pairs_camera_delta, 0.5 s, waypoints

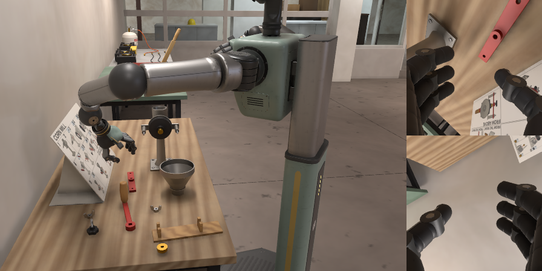R 68 -393 1811, -85 52 4, -6 -2 -100, 50, tips 0 -35 145, 23 33 146, 0 33 147, -23 33 147. L -308 70 1365, 30 60 74, -72 65 -23, 45, tips 0 32 145, 23 -30 146, 0 -30 147, -23 -30 146. Base. Camera 696, 1 -93 -36

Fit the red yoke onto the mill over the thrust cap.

R: position x=+0 y=+0 z=+0 rotation rx=-0.1 ry=+0.0 rz=+0.0 grip=+1 thumb thumb_x=+0 thumb_y=+0 thumb_z=+0 index index_x=+0 index_y=+0 index_z=+1 middle middle_x=+0 middle_y=-1 middle_z=+0 ring ring_x=+0 ring_y=+0 ring_z=+0 | L: position x=+5 y=+24 z=+32 rotation rx=-15.4 ry=+8.0 rz=+21.9 grip=+2 thumb thumb_x=+0 thumb_y=+1 thumb_z=+0 index index_x=+0 index_y=-1 index_z=+0 middle middle_x=+0 middle_y=-1 middle_z=+0 ring ring_x=+0 ring_y=-1 ring_z=+0 | base forward=+0 left=+0 turn_left=+0.0
